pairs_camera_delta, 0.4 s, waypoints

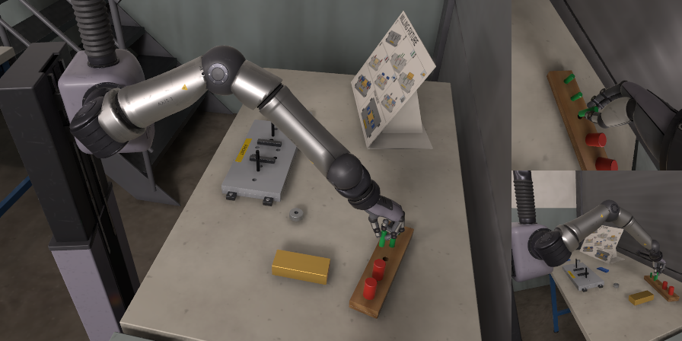R 271 133 1010, 4 79 61, 100 1 -8, 4, tips 13 31 104, 20 48 105, 4 48 106, -8 36 47. Base. Camera 1700, -4 -79 -61

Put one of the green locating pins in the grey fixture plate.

position x=-56 y=-72 z=+57 rotation rx=+0.0 ry=-0.1 rz=+0.1 grip=-4 thumb thumb_x=+0 thumb_y=+15 thumb_z=-6 index index_x=-1 index_y=-7 index_z=-3 middle middle_x=+0 middle_y=-9 middle_z=-5 ring ring_x=+0 ring_y=-1 ring_z=+1 | base forward=+0 left=+0 turn_left=+0.0
